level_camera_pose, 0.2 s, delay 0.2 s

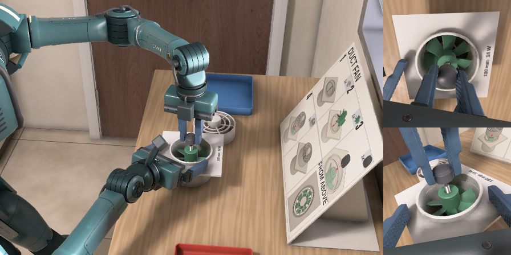R -16 862 1013, 54 28 79, 83 0 -56, 110. L 5 828 1040, 1 100 0, 94 -1 -33, 25. Base. Camera 941, 0 61 79, 100 -1 0
R496716503554528579583500444110 L501707510501600500594499467025 B500500500

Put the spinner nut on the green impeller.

R496720503553533578583500444110 L501709510501600500597499477000
